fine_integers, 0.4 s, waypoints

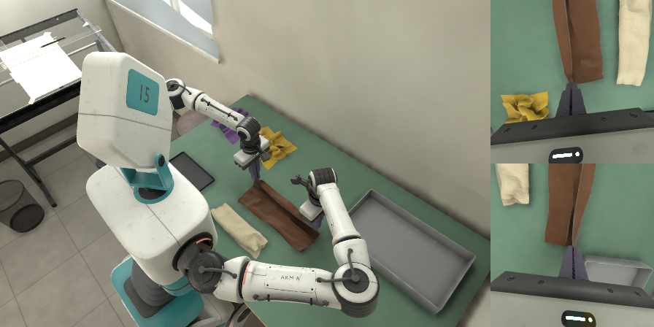R 433 -259 83, 5 0 -100, 100 1 5, 2. L 436 36 79, 5 0 -100, -100 -1 -5, 3. Base. Camera -42 -532 1025, 40 52 -76, 74 -67 -7
43302,-25888,8337,21899,22068,533,196,43585,3609,7896,-22008,21868,-547,263,0,0,0

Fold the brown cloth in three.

40933,-25985,8354,21585,21748,1116,414,41403,3718,7826,-21729,21554,-1162,438,-19,-1,0
